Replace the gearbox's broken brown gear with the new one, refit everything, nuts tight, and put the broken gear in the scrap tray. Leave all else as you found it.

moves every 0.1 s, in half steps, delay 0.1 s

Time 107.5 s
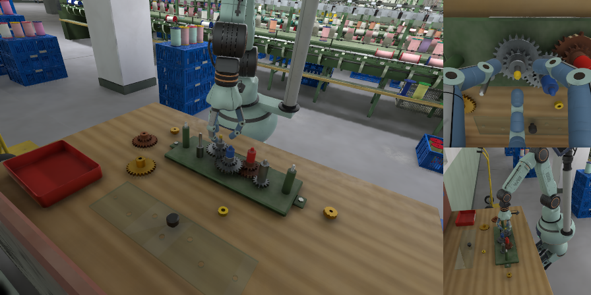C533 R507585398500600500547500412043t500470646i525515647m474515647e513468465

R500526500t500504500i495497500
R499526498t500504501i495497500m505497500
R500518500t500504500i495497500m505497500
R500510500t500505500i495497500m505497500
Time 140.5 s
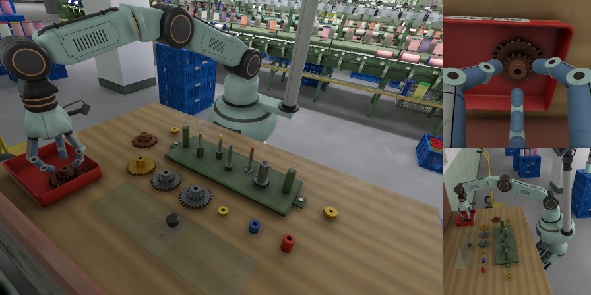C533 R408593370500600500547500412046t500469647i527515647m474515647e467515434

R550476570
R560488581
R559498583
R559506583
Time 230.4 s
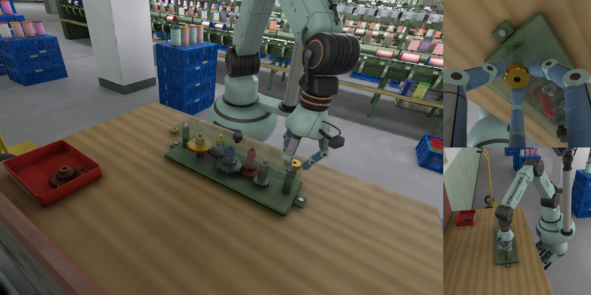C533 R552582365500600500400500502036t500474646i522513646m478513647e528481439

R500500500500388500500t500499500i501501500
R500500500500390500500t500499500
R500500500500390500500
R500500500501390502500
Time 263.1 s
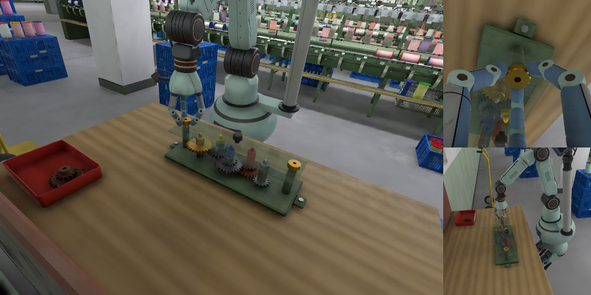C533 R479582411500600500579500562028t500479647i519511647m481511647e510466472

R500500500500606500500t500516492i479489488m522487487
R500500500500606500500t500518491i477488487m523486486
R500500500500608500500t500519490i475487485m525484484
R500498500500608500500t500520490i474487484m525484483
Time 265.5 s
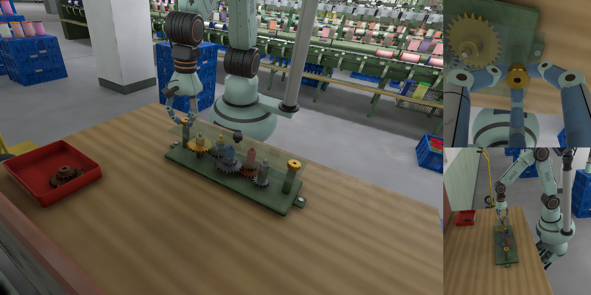C533 R479582411500600500456500590025t500480646i518510646m482510646e510466472

R500498500500610500500
R500500500500602500500
R500498500500562500500
hold
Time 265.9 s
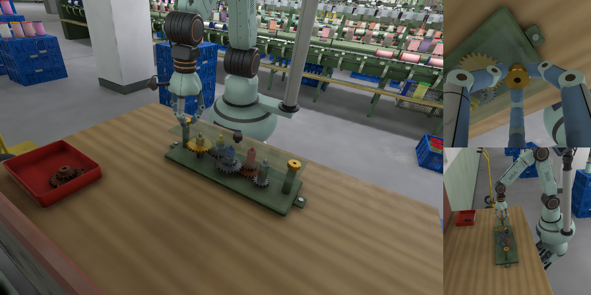C533 R479582411501600500522500597025t500480646i518510646m482510646e510466472

Rt500518491i477490487m523486485
R500498500501500502500t500514493i481492490m519488489
hold
Rt500514494
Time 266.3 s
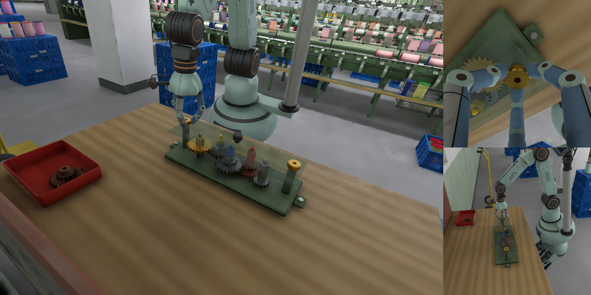C533 R479582411500600500524500597025t500480646i518511646m482510647e510466472

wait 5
R500498500500498500500t500507497i490496496m510494495
R500498500500496500500t500501500i499500500m501500500
R500498500500494500500t500498500i502501500m498501500
R501498502500486500500t500496500i503502500m497502500
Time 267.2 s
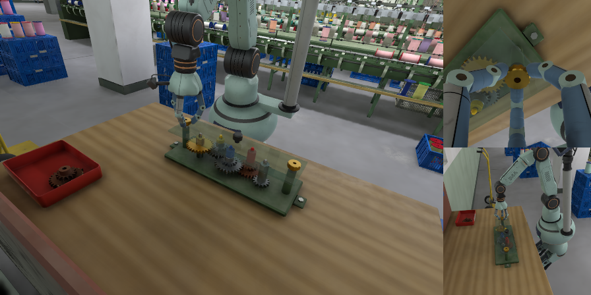C533 R479582411500600500522500598028t500479647i519512647m481511647e510466472

R501498502500448500500t500495499i504502499m497502499
R500500500500410500500
R500500500500394500500t500498500i502501500m498501500
R500500500500392500500m498501500
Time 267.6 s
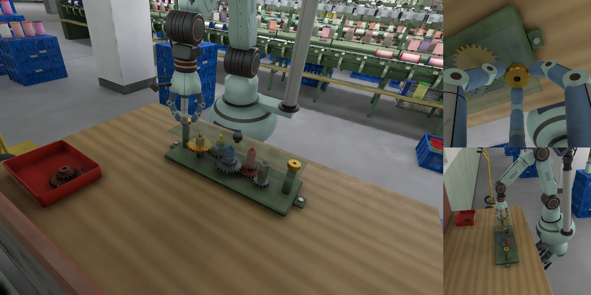C533 R479582411500600500474500597036t500474646i522513646m478513646e510466472

R500500500500392500500t500499501i501500501
R500500500502390499500
R500500500502388499500
R500500500500388500500
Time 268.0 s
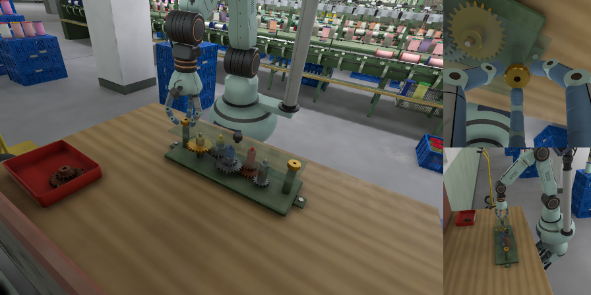C533 R479582411500600500411500546039t500473647i523514647m476513646e510466472

R500500500500392500500
R500500500500390500500
R500500500502392499500
R500500500502390499500
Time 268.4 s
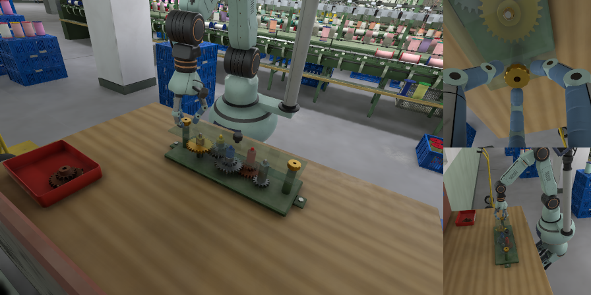C533 R479582411500600500406500466039t500473647i523514647m476514646e510466472

R500500500500390500500
R500500500500388500500
R500500500500390500500
R500500500500390500500
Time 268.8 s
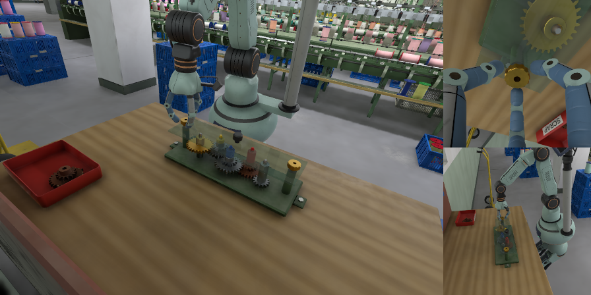C533 R479582411500600500462500408039t500473647i523514647m476514646e510466472

R500500500500392500500
R500500500502388499500
R500500500502388499500
R500500500500392500500
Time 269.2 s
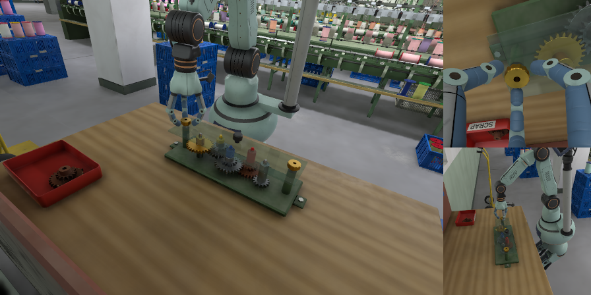C533 R479582411500600500543500410039t500473647i523514647m476514646e510466472

R500500500500392500500
R500500500500390500500
R500500500500390500500
R498500501500392500500
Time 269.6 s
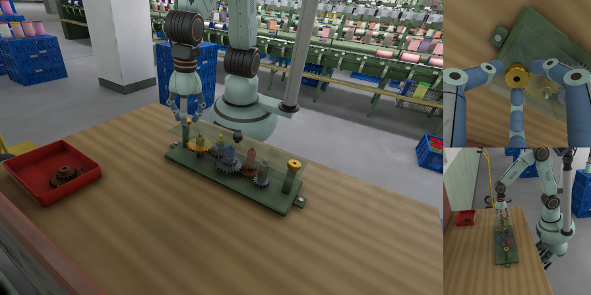C533 R479582411500600500595500470039t500473647i523514647m476514646e510466472

R500500500500392500500
R500500500500390500500
R500500500500388500500
R500500500500396500500
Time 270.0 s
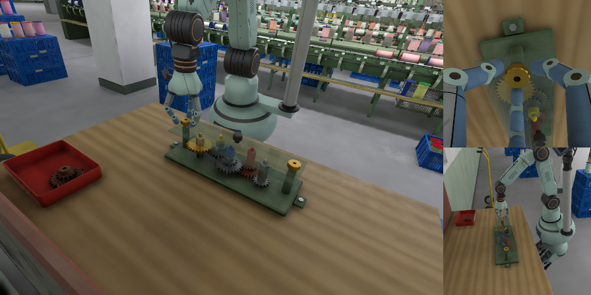C533 R479582411500600500587500550039t500473647i523514647m476514646e510466472

R500500500500436500500
hold
hold
hold
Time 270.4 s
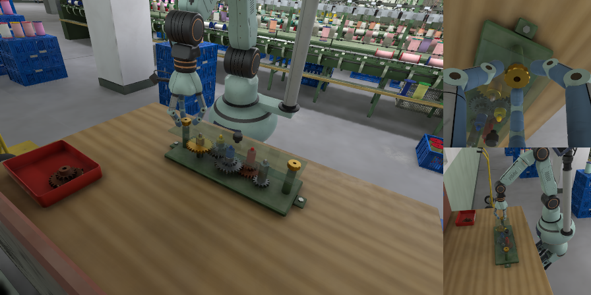C533 R479582411500600500561500579039t500473647i523514647m476514646e510466472

hold
hold
R500502500
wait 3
Rt500505500i495497500m504498500
R500500500500502500500
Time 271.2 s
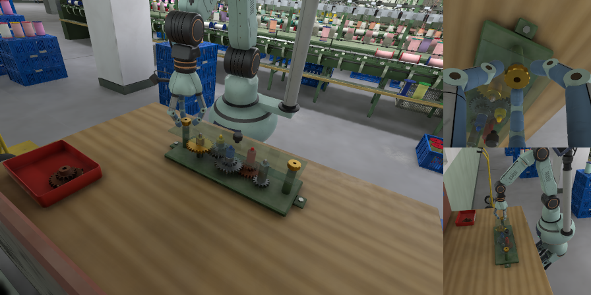C533 R479582411500600500561500579039t500473647i523514647m476513646e510466472

Rt500505500i495497500m504498500
R500500500500504500500t500505500i495497500m504498500
R500500500500512500500t500501500i499499500m504498500
R500500500500524500500t500501499i498499499m501500500
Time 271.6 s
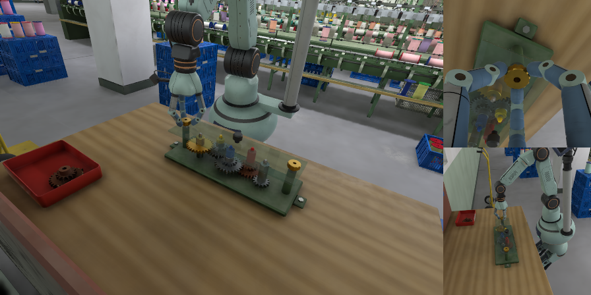C533 R479582411500600500564500577029t500478647i519511648m480511647e510466472

R500500500500558500500t500509496i488493494m510494495
R500500500498590501500t500516493i480489489m517489490
R500500500498606501500t500517492i479489488m518488489
R500500500500608500500t500517492i477488487m520487488
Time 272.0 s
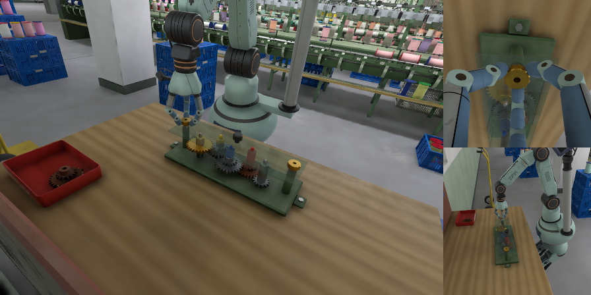C533 R479582411500600500593500537026t500479646i518510647m482511646e510466472

R500500500500610500500t500519491i475487485m522485487
R500500500500610500500t500521489i473486483m524484484
R500500500500606500500
R500498500500610500500
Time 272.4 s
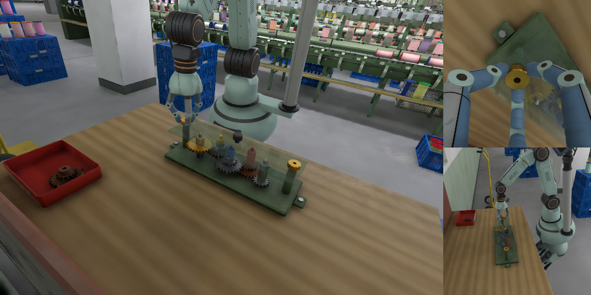C533 R479582411500600500590500457025t500480646i517510646m482511646e510466472

R500498500500610500500
R499500498500612500500
R499500498500610500500
R500498500498608501500
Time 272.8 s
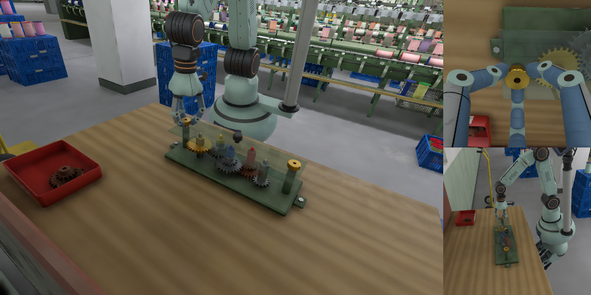C533 R479582411500600500529500404025t500480646i517510646m482511646e510466471

R500498500498608501500
R499500498500610500500
R499500498500610500500
R498498501498608501500
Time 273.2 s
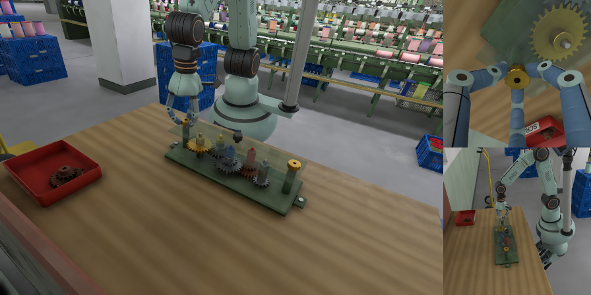C533 R479582411500600500450500414025t500480646i517510646m482511646e510466471

R498498501498608501500
R498500501500608500500
R498500501500608500500
R498498501500610500500
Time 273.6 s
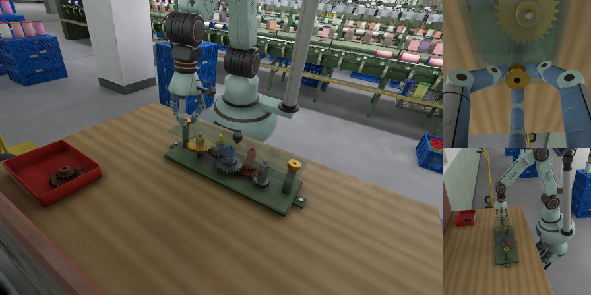C533 R479583411500600500402500478025t500480646i517510646m482511646e510466472

R498498501500608500500
R498500501500608500500
R498500501500608500500
R500498503500608500500
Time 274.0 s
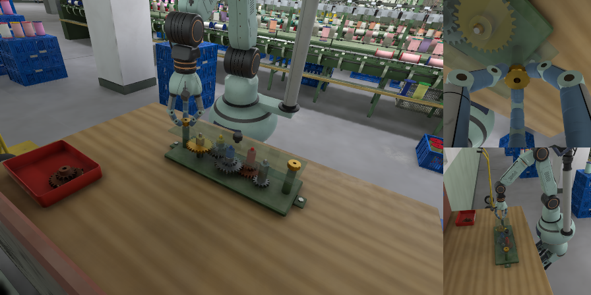C533 R479583411500600500417500556025t500480646i517510646m482511646e510466471

R501498502500608500500
R501500502501600502500
R501500502501564502500
Rm524483484
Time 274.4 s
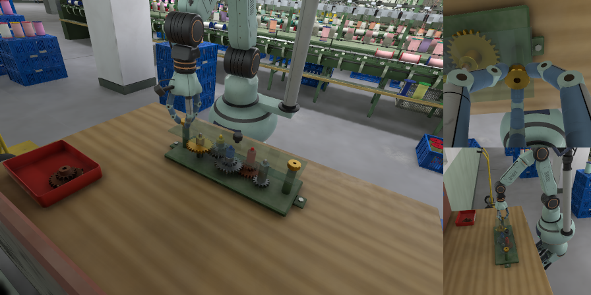C533 R479583411500600500478500598025t500480646i517510646m482511646e510466471

hold
hold
R501498502500498500500t500511496i486493493m513491494
R501498502500496500500t500501500i500499500m501500500
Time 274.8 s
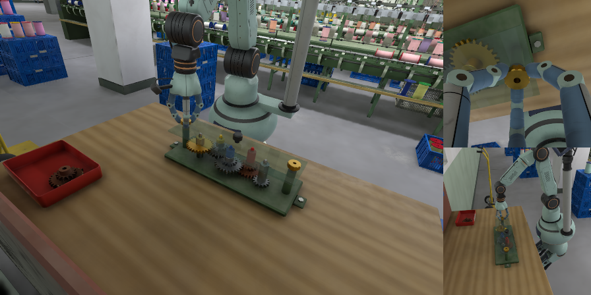C533 R479583411500600500482500598025t500480646i517510646m482510646e510466472

R501500502500492500500t500498500i502501500m498501500
R500500500500484500500t500496500i503502500m497502500
R500500500500448500500t500496499i503502499m497502499
R500500500500412500500
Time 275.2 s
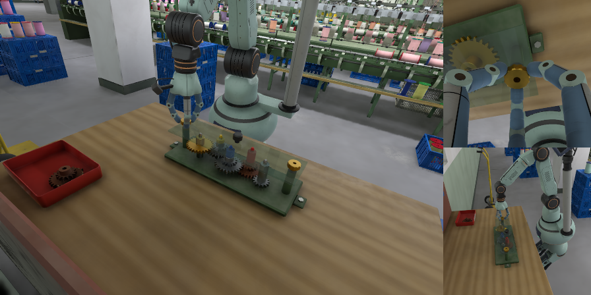C533 R479582411500600500471500596031t500476647i520512647m479512646e510466472

R500500500500394500500i503502500m499501500
R500500500500390500500t500499500m499501500
R500500500502390499500m499501501
R500500500502388499500t500499501
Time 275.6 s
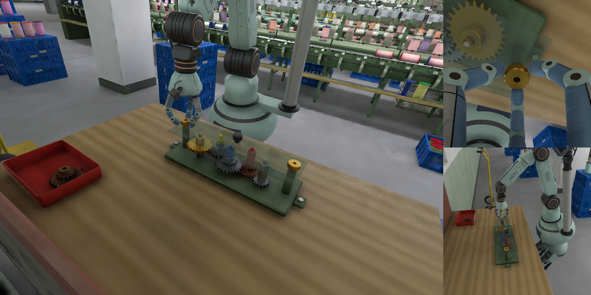C533 R479582411500600500412500547036t500474646i523513646m478513646e510466472

R500500500500388500500
R500500500500388500500
R500500500500390500500
R500500500500390500500
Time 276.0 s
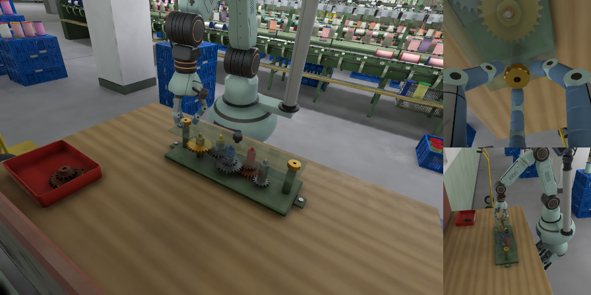C533 R479582411500600500406500466038t500473647i523514646m477514647e510466472

R500500500502388499500
R500500500502390499500
R500500500500390500500
R500500500500392500500
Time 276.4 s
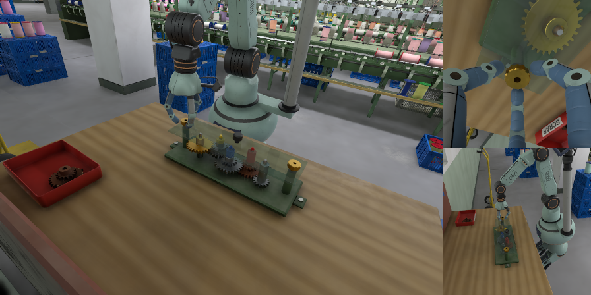C533 R479582411500600500462500407038t500473647i523514646m477514647e510466472

R500500500500390500500
R500500500500390500500
R500500500500390500500
R500500500500392500500
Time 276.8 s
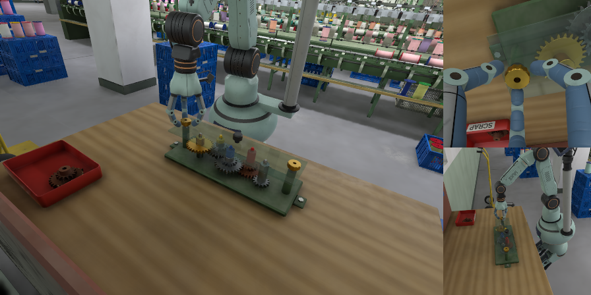C533 R479582411500600500543500410038t500473647i523514646m477514647e510466472

R500500500500392500500
R500500500501388502500
R500500500501390502500
R500500500500390500500
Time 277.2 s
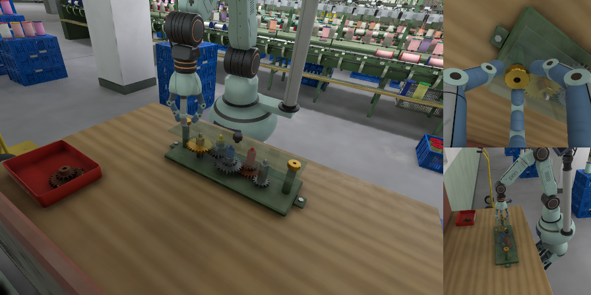C533 R479582411500600500595500470038t500473647i523514646m477514647e510466472

R500500500500390500500
R500500500500390500500
R500500500500388500500
R500500500500398500500
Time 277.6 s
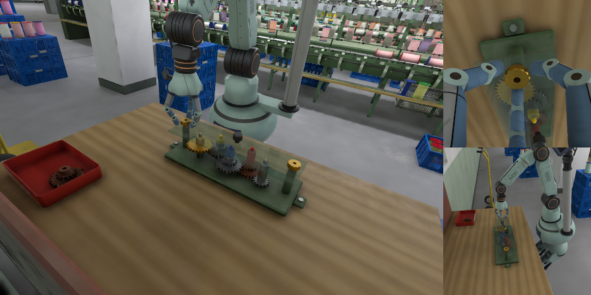C533 R479582411500600500586500551038t500473647i523514646m477514647e510466472

R500500500500438500500
R500500500500478500500
hold
hold
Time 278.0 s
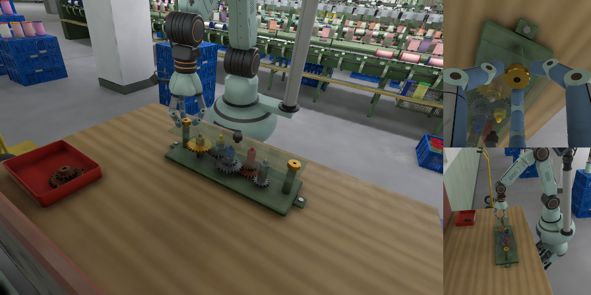C533 R479582411500600500560500580038t500473647i523514646m477514647e510466472

R500500500500502500500t500506500i496497500m504497500
hold
R500500500500504500500t500506500m504497500
R500500500500506500500t500501500i496498500m504497500
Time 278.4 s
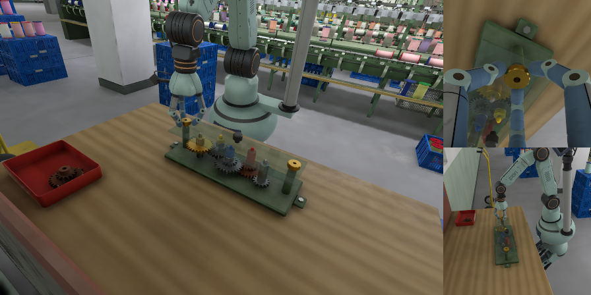C533 R479582411500600500561500579031t500477647i520512647m480512647e510466472

R500500500500512500500t500502499i499500500m501499500
R500500500500524500500t500510496i489494495m511494495
R500500500500558500500t500518491i480489488m520488488
R500500500500590500500t500523488i474485483m526484483
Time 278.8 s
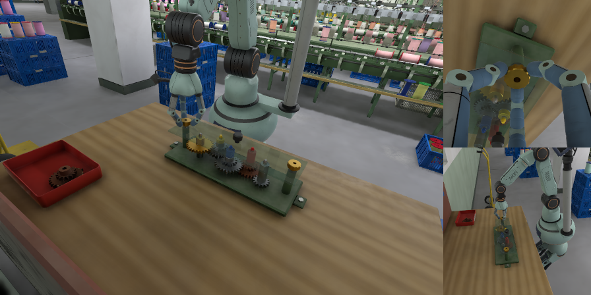C533 R479582411500600500573500568027t500479647i519510646m482511647e510466472

R500500500500606500500
R500498500500608500500
R500498500500610500500m524484484
R500498500500610500500m523484484
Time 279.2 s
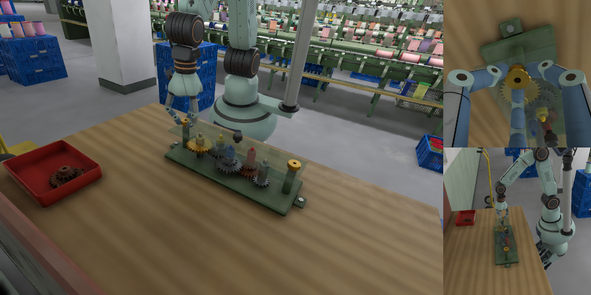C533 R479583411500600500600500496025t500480646i518510646m483511646e510466472

R500498500500608500500
R500498500500608500500
R500498500500610500500
R500498500500608500500
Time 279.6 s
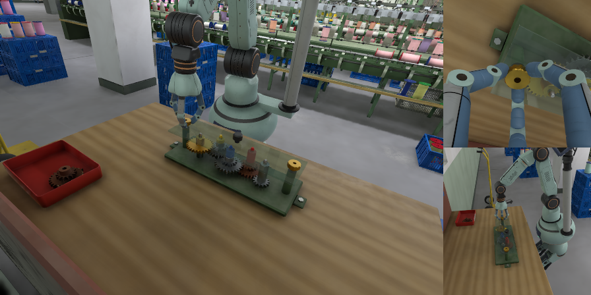C533 R479583411500600500566500425025t500480646i518510646m483511646e510466471

R500498500500610500500
R500498500498608501500t500521490i474487485
R500498500498610501500
R500498500500610500500
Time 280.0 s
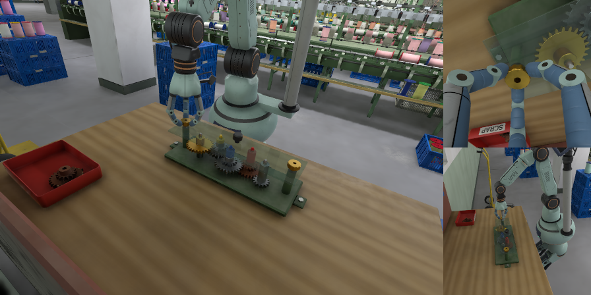C533 R479583411500600500489500401025t500480646i518510646m483511646e510466472

R500498500500608500500
R500498500498608501500
R500498500498608501500
R500498500500610500500
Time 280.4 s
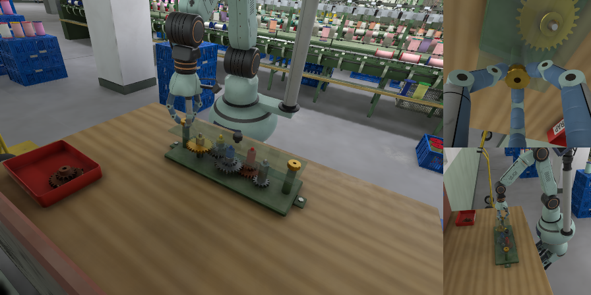C533 R479583411500600500420500440025t500480646i518510646m483511646e510466472

R500498500500610500500i474487484m523483484
R500498500498608501500
R500498500498610501500
R500498500500610500500
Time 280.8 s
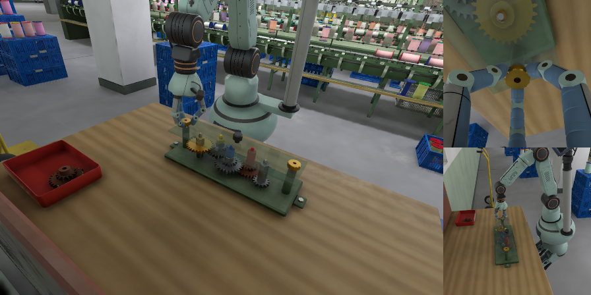C533 R479583411500600500402500517025t500480646i518510646m482510646e510466472

R500498500500610500500
R500498500500610500500
R500498500498610501500
R500498500500600500500
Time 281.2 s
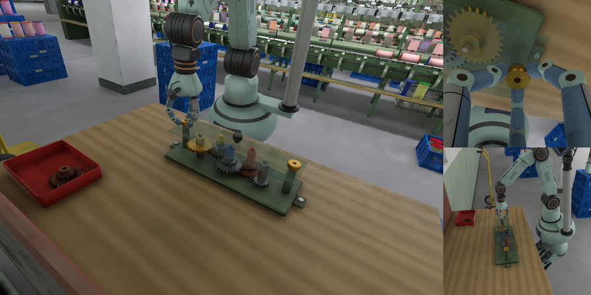C533 R479583411500600500446500584025t500480646i518510646m482510646e510466472

R500498500500564500500
hold
hold
hold
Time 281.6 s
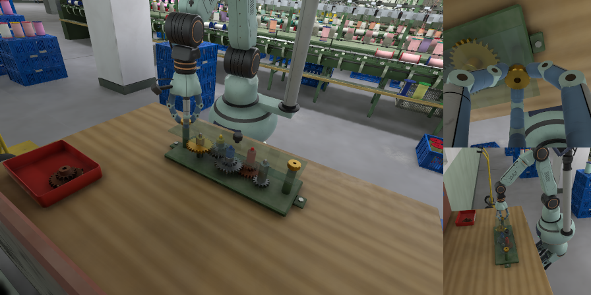C533 R479583411500600500481500598025t500480646i518510646m482510646e510466472

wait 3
R500496500
hold
hold
Rt500511495i487493493m512491493
R500496500500498500500t500499500i499500500m501500500
R500496500500494500500t500498500i502501500m498501500
R501498502500484500500t500496500i503502500m497502500
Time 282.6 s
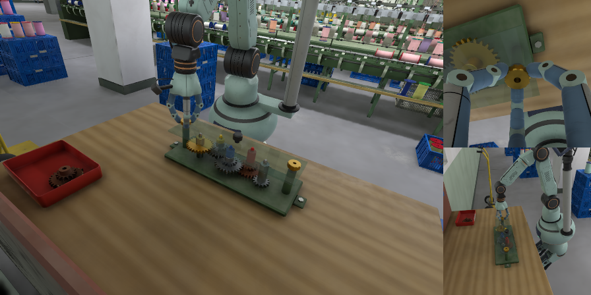C533 R479583411500600500479500598029t500478647i519511646m481512647e510466472

R501498502500448500500t500496500i503502500m497502500
R500500500500410500500i503501500m498501500
R500500500501396502500t500498500
R500500500501392502500m499500500
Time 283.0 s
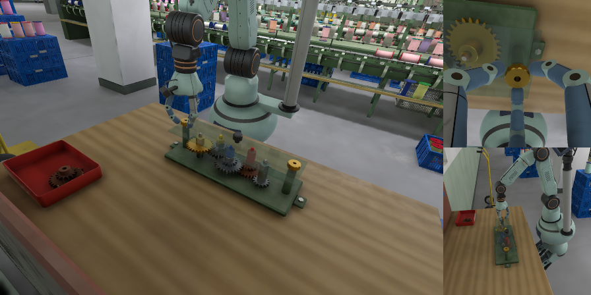C533 R479582411500600500429500571036t500474647i522513646m478513646e510466472

R500500500502392499500t500499500
R500500500502390499500t500499500i501501500m499501500
R500502500500392500500
R500500500500392500500
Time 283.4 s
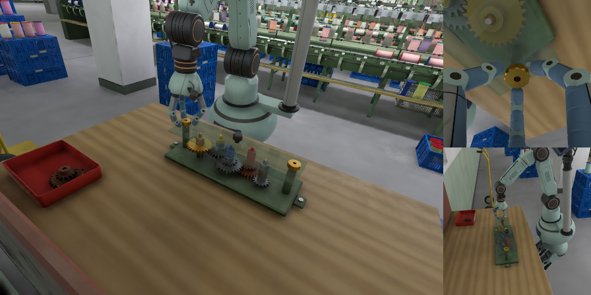C533 R479582411500600500400500496038t500473647i523513646m477513646e510466472

R500500500500392500500m499500500
R500500500502392499500
R500500500502390499500
R500500500500390500500
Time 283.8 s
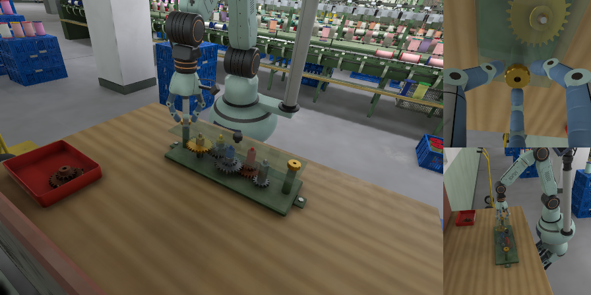C533 R479582411500600500435500424038t500473647i524514646m476513646e510466472

R500500500500392500500
R500500500500390500500
R500500500500390500500
R500500500500390500500
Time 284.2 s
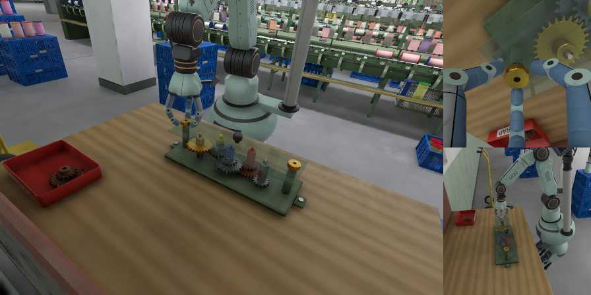C533 R479582411500600500512500401039t500473647i524514646m476513646e510466472

R500500500500390500500
R500500500500390500500
R500500500501392502500
R500500500501390502500
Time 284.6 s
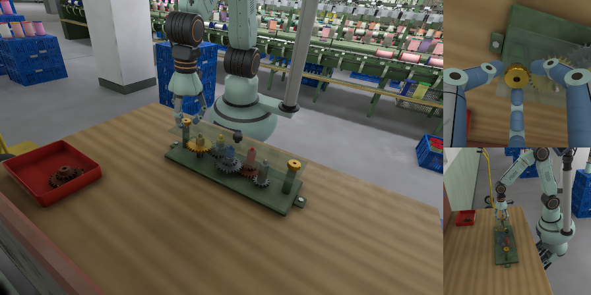C533 R479582411500600500581500441039t500473647i524514646m476513646e510466472

R500500500502390499500
R500500500502392499500
R500500500500390500500
R500500500500392500500
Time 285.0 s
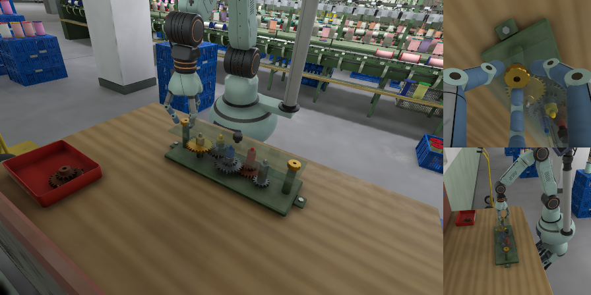C533 R479582411500600500598500520039t500473647i524514646m476513646e510466472

R500500500500390500500
R500500500500396500500
R500500500500438500500
R500500500500478500500
